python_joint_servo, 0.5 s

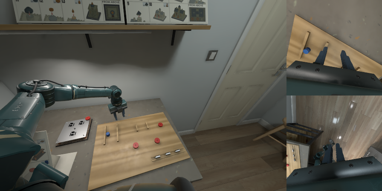R joints 101 102 -86 120 -85 105 -132, 286 -467 281, 0 -1 -100, -50 -86 1, 12. L joints 86 53 -108 85 89 -69 -97, 495 339 78, -1 0 -100, 78 -62 -1, 44. Torso joints 444. Base. Camera 112 29 589, 77 27 -58, 33 -94 0
right.servo_j([1.765, 1.784, -1.493, 2.088, -1.480, 1.826, -2.303])
right.gripper.move(0.012)
left.servo_j([1.496, 0.933, -1.890, 1.476, 1.561, -1.196, -1.690])
left.gripper.move(0.044)
torso.move(0.444)
base.move(0.000, 0.000, 0.000)

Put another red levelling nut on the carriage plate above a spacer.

right.servo_j([1.763, 1.785, -1.497, 2.089, -1.483, 1.821, -2.303])
left.servo_j([1.478, 0.623, -1.866, 1.368, 1.567, -1.220, -1.477])
torso.move(0.446)
